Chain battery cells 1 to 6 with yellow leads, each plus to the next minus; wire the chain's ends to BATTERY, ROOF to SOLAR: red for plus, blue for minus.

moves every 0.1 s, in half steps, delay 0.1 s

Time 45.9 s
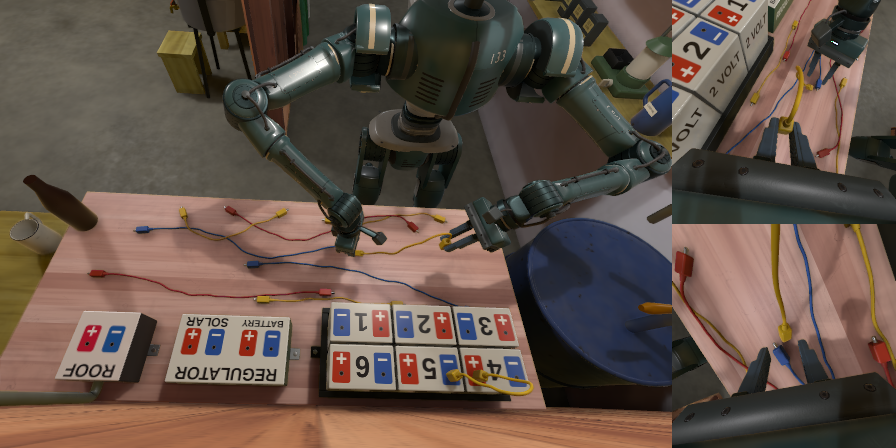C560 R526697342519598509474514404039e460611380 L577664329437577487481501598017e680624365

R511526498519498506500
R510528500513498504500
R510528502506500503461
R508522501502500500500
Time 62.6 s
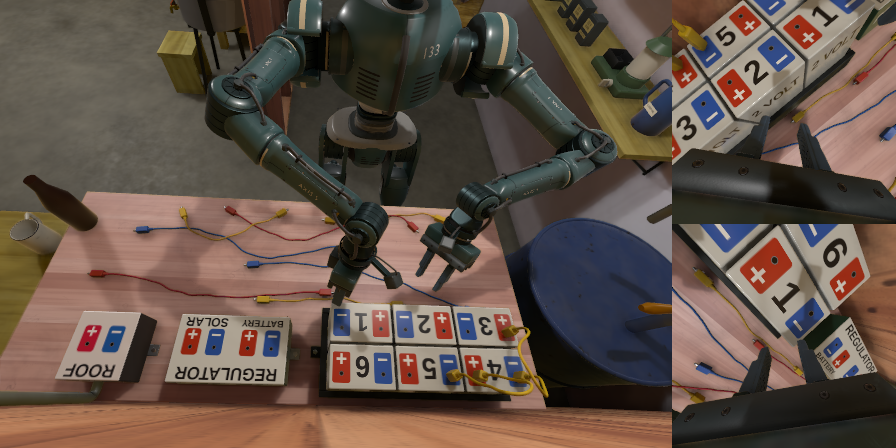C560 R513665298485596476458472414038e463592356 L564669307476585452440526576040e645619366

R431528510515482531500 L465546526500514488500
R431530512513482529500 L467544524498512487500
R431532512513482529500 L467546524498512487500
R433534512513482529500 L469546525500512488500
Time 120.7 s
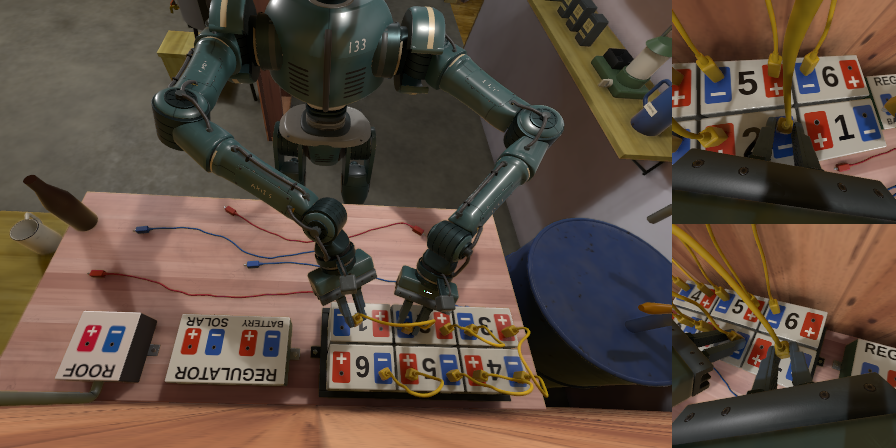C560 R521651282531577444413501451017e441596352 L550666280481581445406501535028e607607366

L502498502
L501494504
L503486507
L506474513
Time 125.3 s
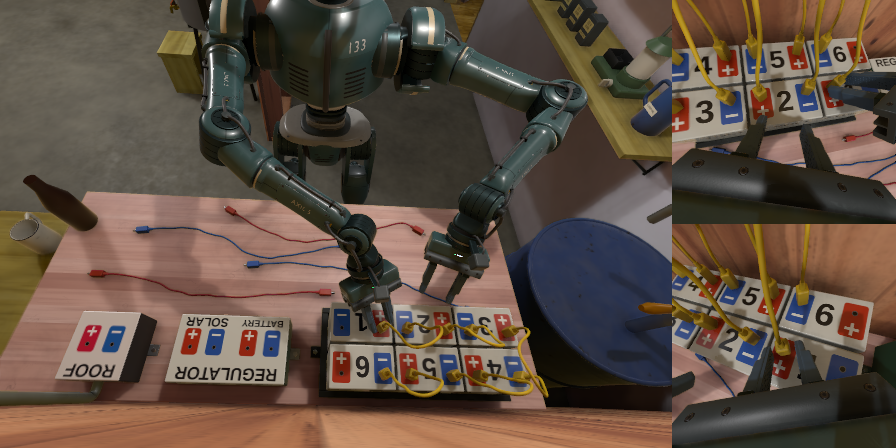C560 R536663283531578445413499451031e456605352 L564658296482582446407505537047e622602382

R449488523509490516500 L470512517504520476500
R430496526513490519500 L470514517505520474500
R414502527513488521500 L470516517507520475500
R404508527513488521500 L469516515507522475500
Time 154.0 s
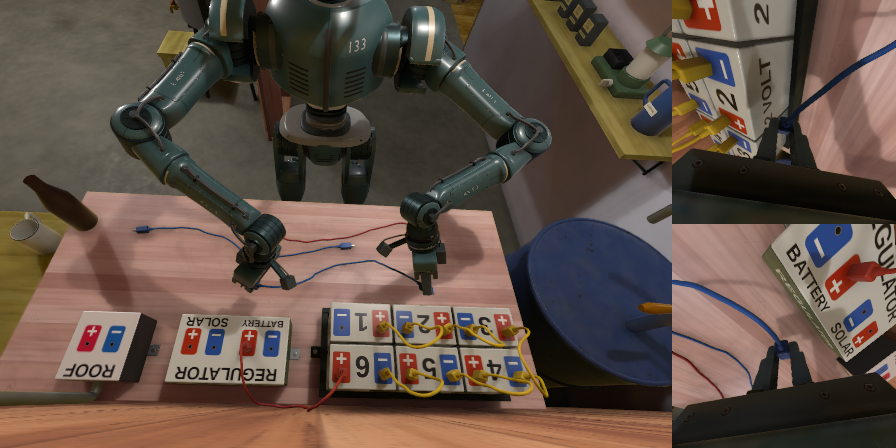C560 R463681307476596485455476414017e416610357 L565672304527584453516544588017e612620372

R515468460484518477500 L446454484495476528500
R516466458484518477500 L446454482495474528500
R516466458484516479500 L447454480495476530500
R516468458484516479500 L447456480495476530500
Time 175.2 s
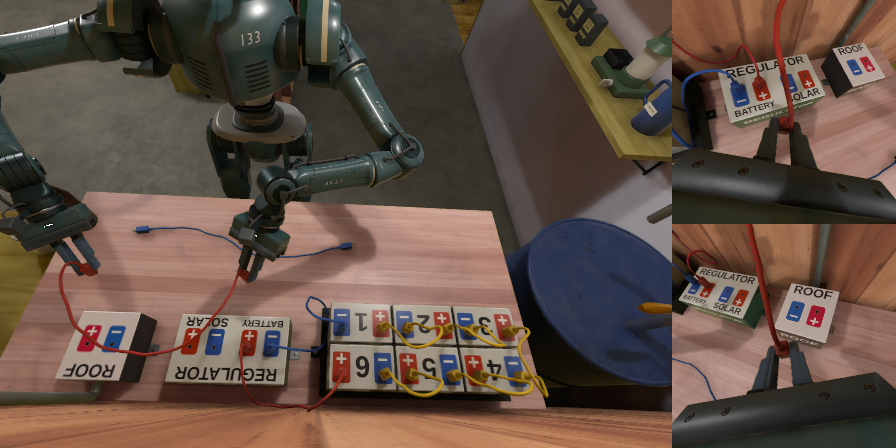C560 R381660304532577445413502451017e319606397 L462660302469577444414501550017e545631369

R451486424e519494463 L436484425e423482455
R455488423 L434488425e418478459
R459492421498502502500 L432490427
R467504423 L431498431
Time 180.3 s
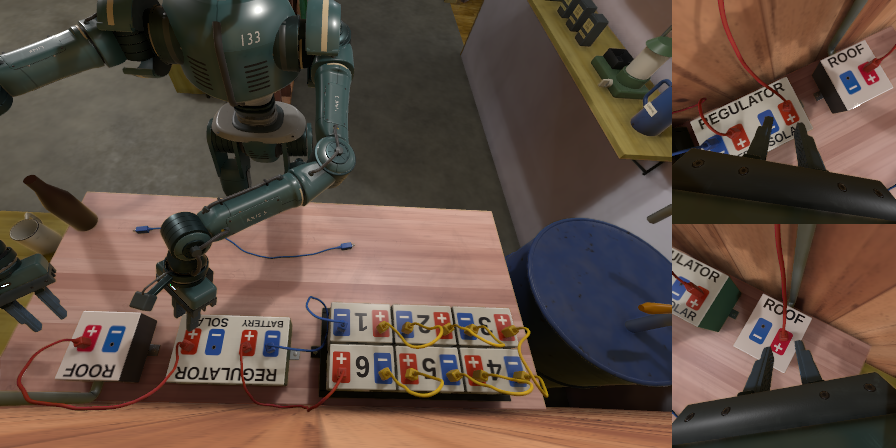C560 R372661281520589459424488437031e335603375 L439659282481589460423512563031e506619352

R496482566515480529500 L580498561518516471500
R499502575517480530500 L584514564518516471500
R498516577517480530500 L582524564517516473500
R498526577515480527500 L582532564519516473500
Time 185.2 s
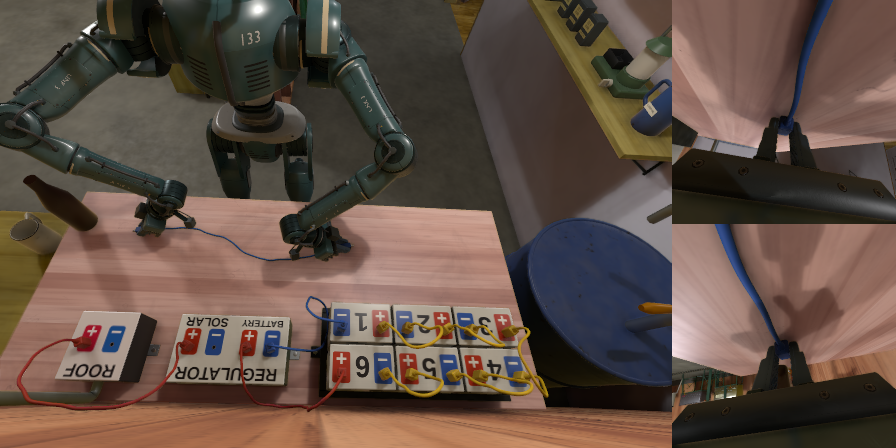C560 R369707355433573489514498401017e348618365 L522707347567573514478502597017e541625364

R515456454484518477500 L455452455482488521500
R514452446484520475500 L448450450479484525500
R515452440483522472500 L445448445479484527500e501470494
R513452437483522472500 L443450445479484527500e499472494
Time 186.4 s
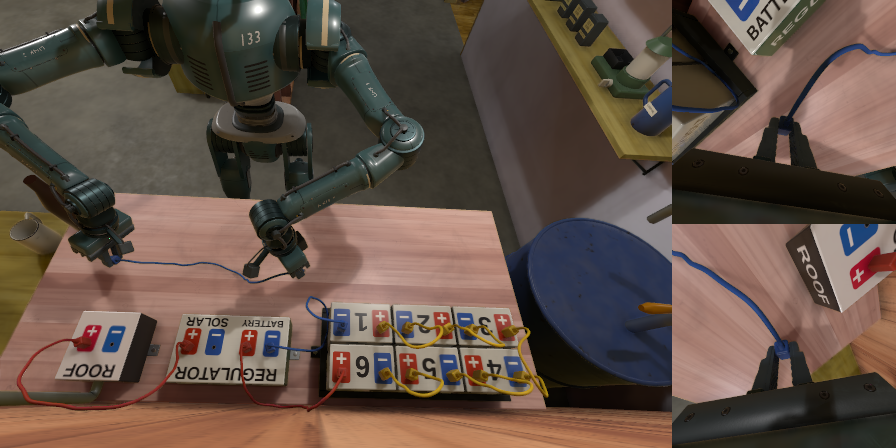C560 R377679319475595479460471413017e334604375 L488678313519597488440521578017e539612360

R512462433483522472500 L438460440477486526500
R511464431483520472500 L438464440477486524500
R513466431483520472500 L438464440477484524500
R513466431481520472500 L438464440477484526500
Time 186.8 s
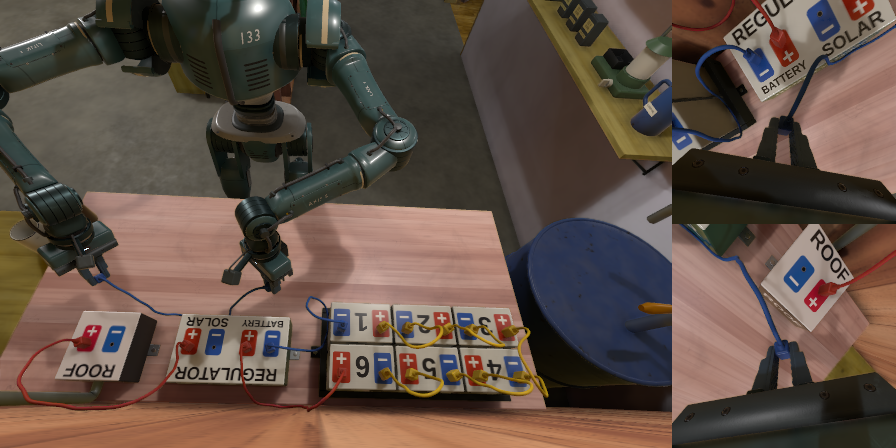C560 R380671304491595470441470425017e334603375 L475669301503596473428521567017e534611358

R515466431481520472500 L438466440477484526500
R515466430483520470500 L436470439477484526500
R517468430483520470500 L434472437477484526500
R520474433483520472500 L434478437477484526500e459504489
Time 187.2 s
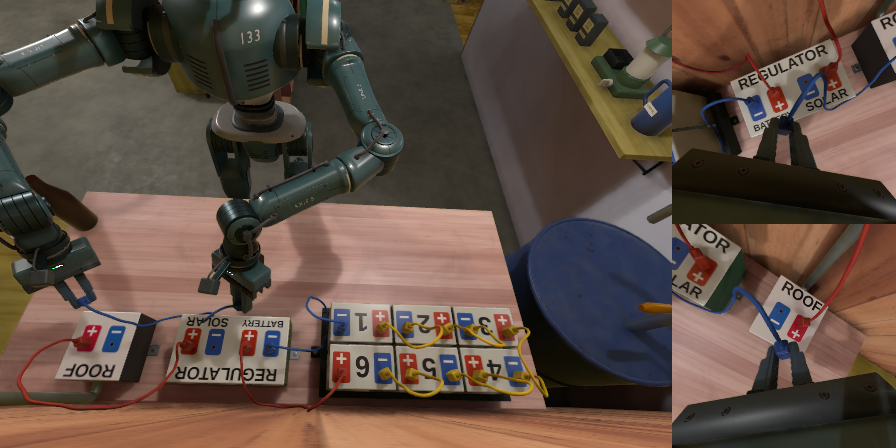C560 R383664289505591458425476438017e336605373 L462662287489590457418516554017e527612355

R524484437481520472500e517508485 L438490440477484526500
R524494445481520472500 L445504447477484526500
R519514461481518472500 L458528462480486523500
R514542478483518472500 L472552477484488519500
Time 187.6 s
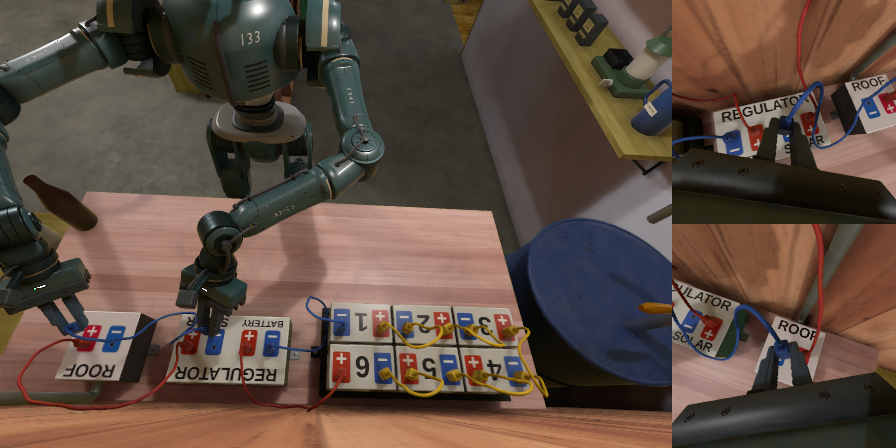C560 R388660276516582445413486453017e339607370 L448660275479578441410508542017e518615353

R506560491486516475500 L483568491489492514500
R502568500487512479500 L494572499492494509500
R499562504492508486500 L502562502
R499550504495504493500 L502548502
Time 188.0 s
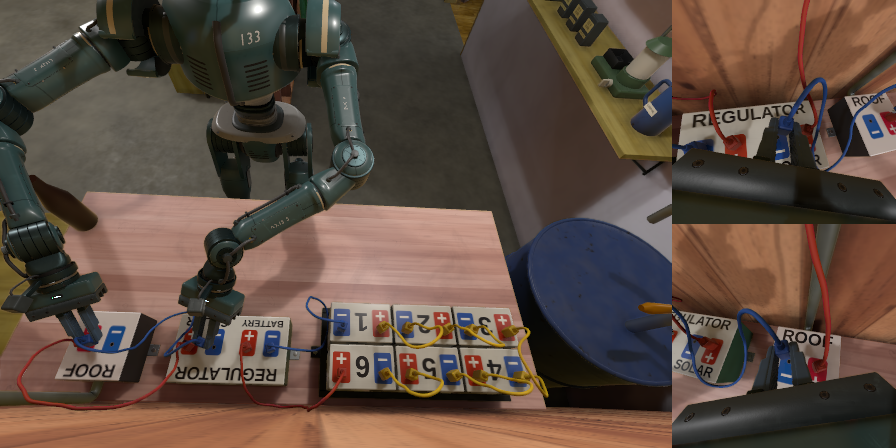C560 R390672273523572435407498464017e338616372 L444672272475570433407501535017e516625355

R500532502 L502528502
R502518502 L500516502
R500506502500502500500
R500502500
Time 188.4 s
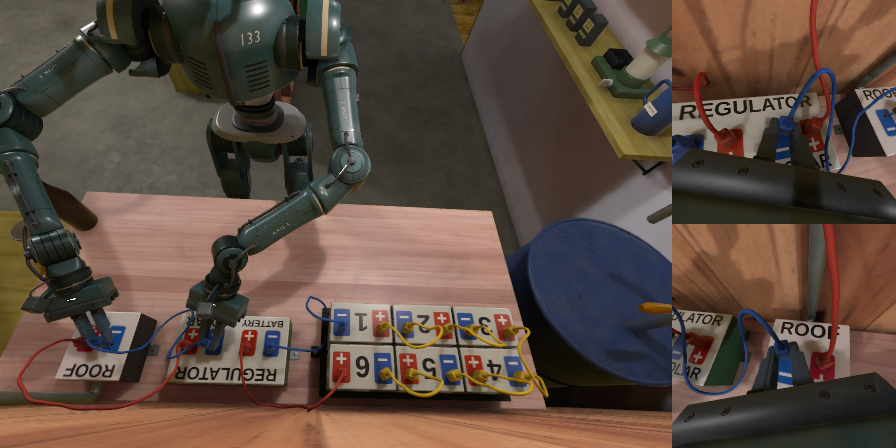C560 R390679273524570433406501466017e338620373 L444680272475570433406501535017e515629356

L500500500
hold
hold
hold
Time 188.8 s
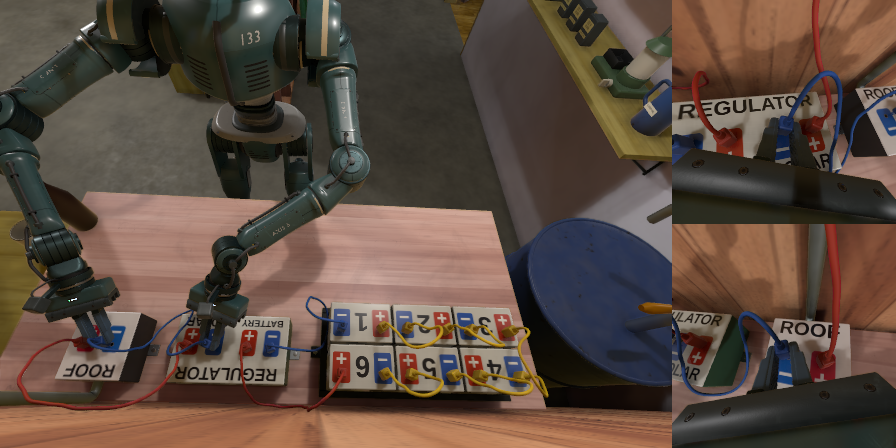C560 R390680273524570433406501467017e338620373 L444680272475570433406501535017e515629356

hold
hold
hold
hold
R498508500500500498500 L502506500
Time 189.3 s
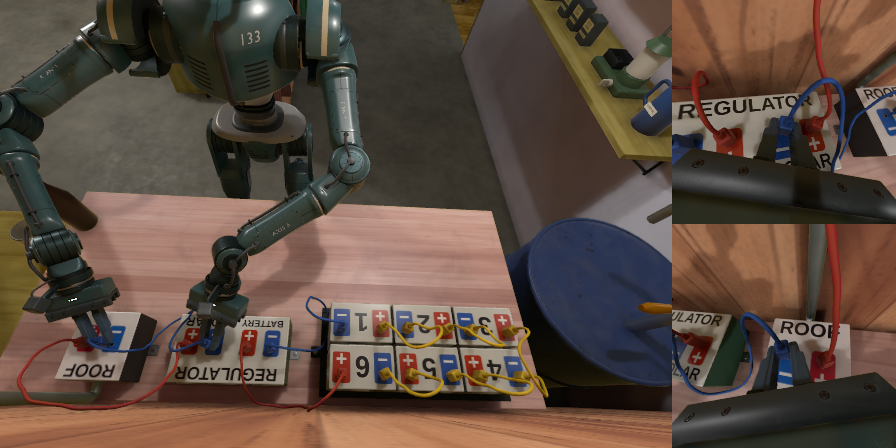C560 R390680273524570433406501467017e338620373 L444680272475570433406501535017e515629356

R496516501 L502514498498500500500
R498520502e502502498 L502520498
R498518500 L500520500
R500516502 L502518502
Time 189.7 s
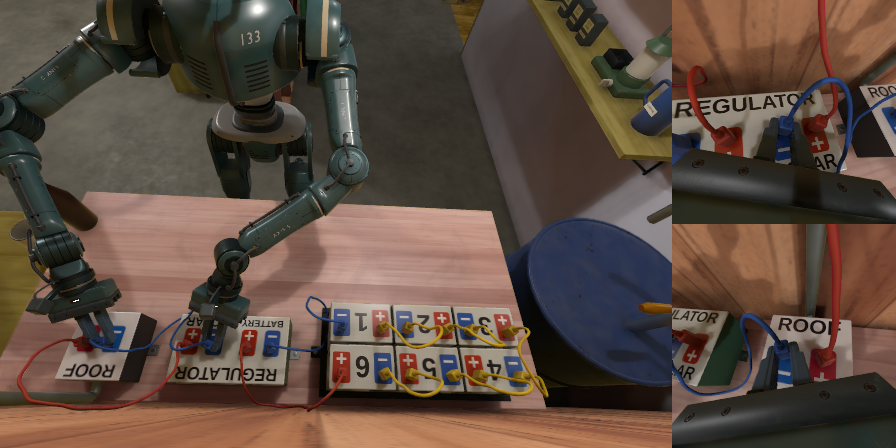C560 R389683274525570433406501467017e339621373 L445683272476569432406502535017e515630356

R497520506 L503520505
R497540504 L503538505
R497560504 L502558502e487518504
R497564504 L502564502
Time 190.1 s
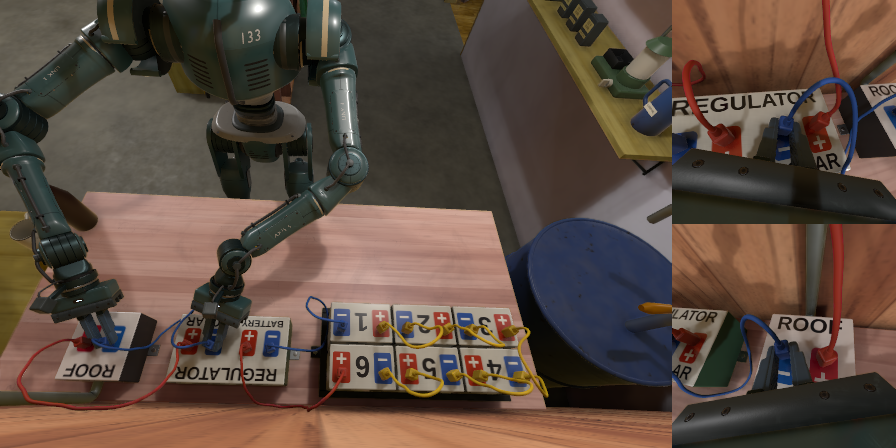C560 R389684274525567430406502467017e339622373 L445684272474566430407502535017e514632357

R498566502 L502564500
R498540500 L502536500
R500508500 L500508500
R500502500 L500502500
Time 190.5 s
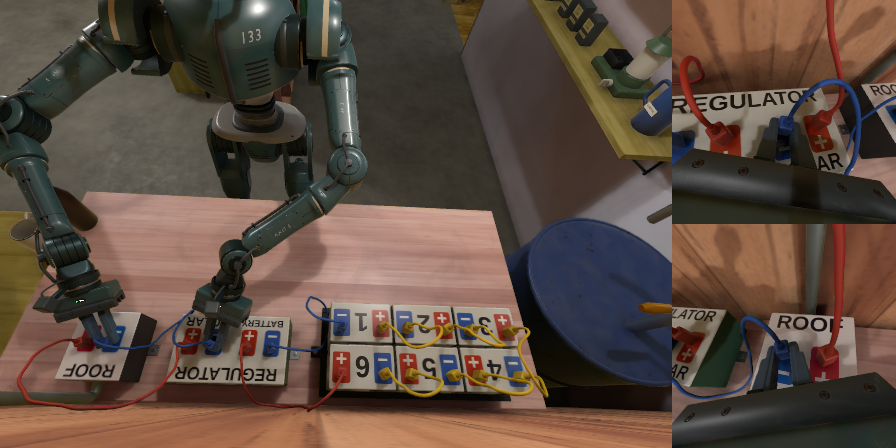C560 R389685274525567431406502467017e339624373 L445685272475567430407502535017e514633357

L500500500
hold
hold
R500500500500500500514 L500500500500500500514
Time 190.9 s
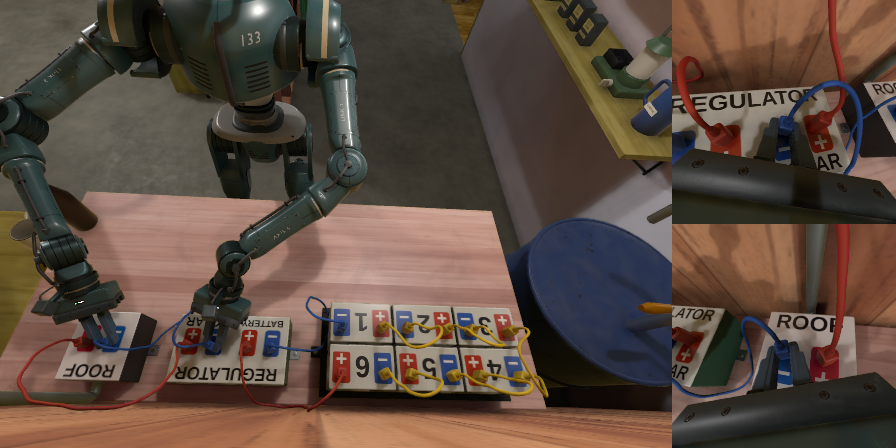C560 R389685273525569432406502467017e339623373 L445685272475569432406502535017e514632356

hold
R500500500
hold
R500496502 L502498502
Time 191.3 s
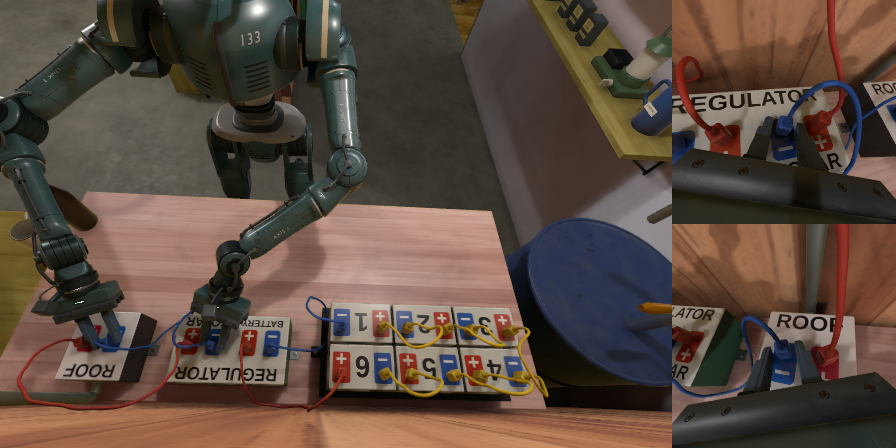C560 R389685274525569432406502467031e339623373 L444685272475569432406502535031e514632356

R497490506 L503490507
R496476511 L506476511
R493458517500498500500e477472514 L507460518
R492438521500498502500 L506444521
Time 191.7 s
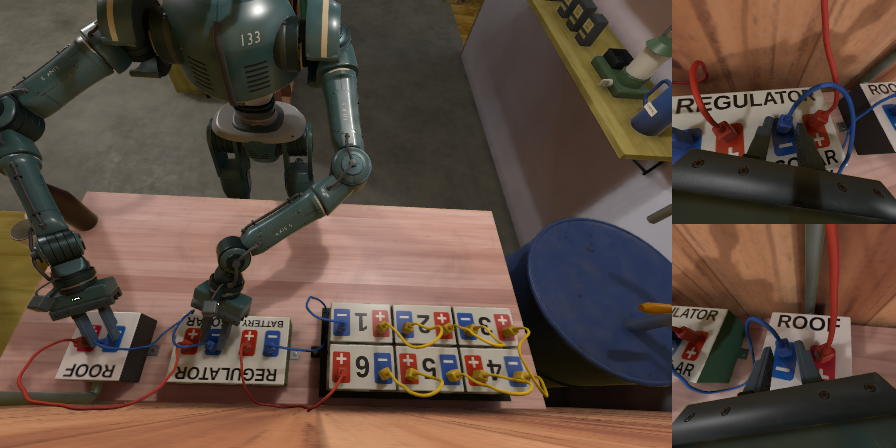C560 R389682275525569432406502467031e338622374 L445682274475569432406502535031e516631356

R493424525 L508428524e531462496
R499418526 L508420524e531456496
R503420527500498502500 L506420525
R510430534 L501424531
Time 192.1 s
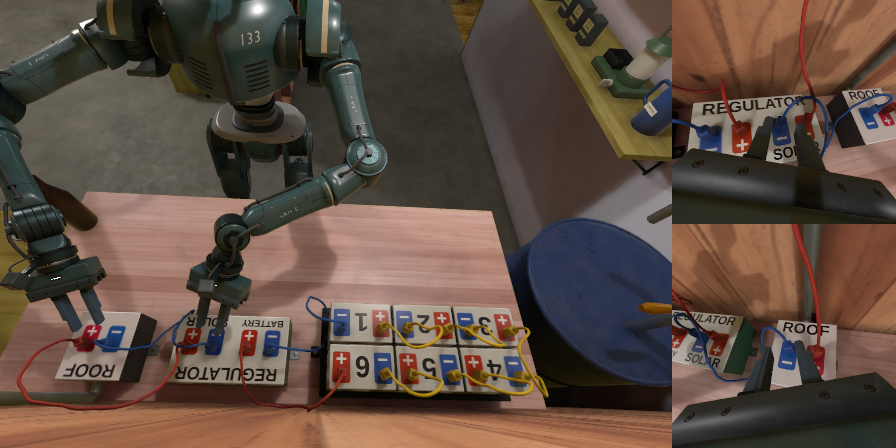C560 R388665281525569432406500466031e332614378 L447666279475569432406501535031e523623356

R516438544500500500500 L497428540
R515446552500502498500 L493438548
R507452552501502496500 L490450553
R498462544 L489464549
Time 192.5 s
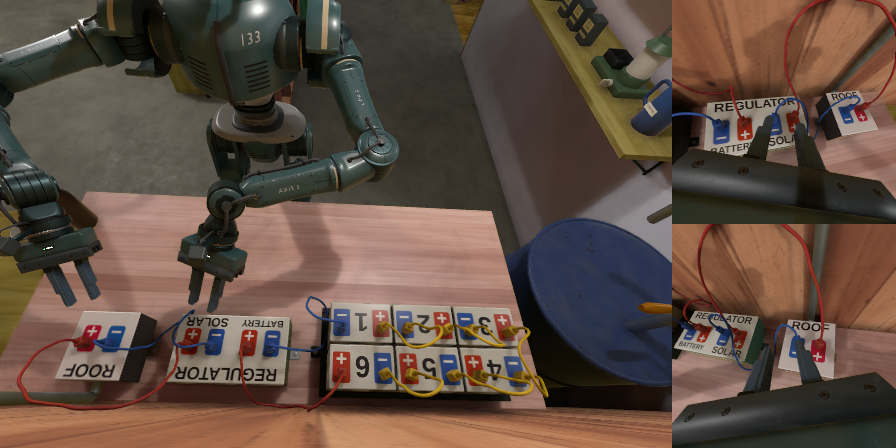C560 R390652290524569432406500466031e327609383 L446652288475569432406501535031e527617356

R495472530 L492476535e504482499
R495484515 L496490520500500500500
R497494506 L499498506
hold
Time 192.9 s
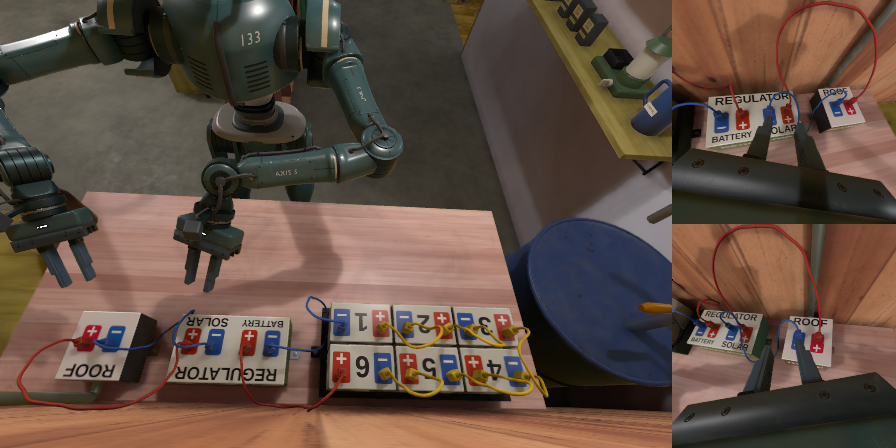C560 R389647296525569432406501467031e323607388 L445647294475568431406501535031e529614356

hold
hold
hold
L500500500
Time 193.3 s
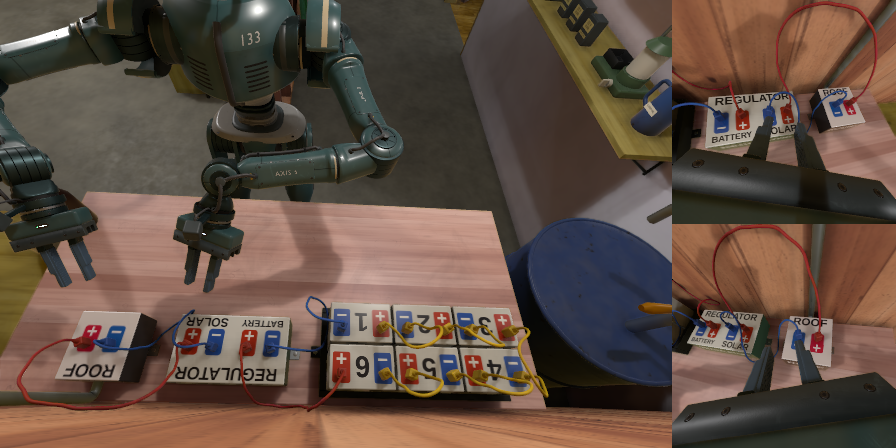C560 R389647296525569432406501467031e323607389 L444647294475568431406501535031e529614356

hold
hold
hold
hold
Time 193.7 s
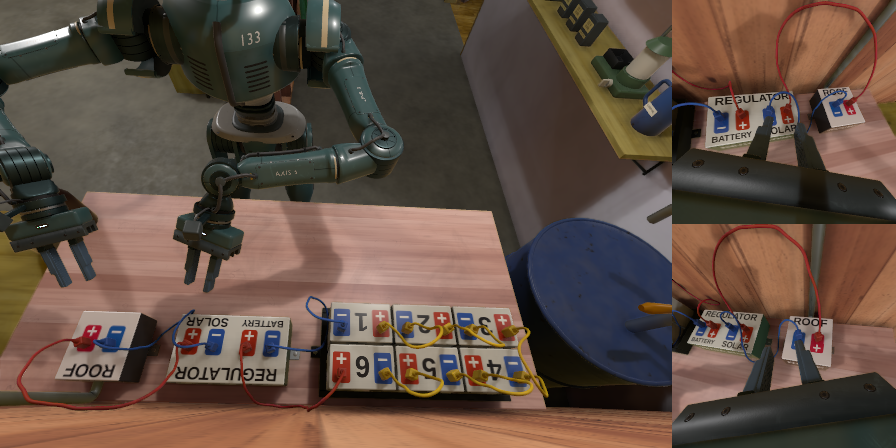C560 R389647296525569432406501466031e323607389 L444647294475568431406501535031e529614356

done
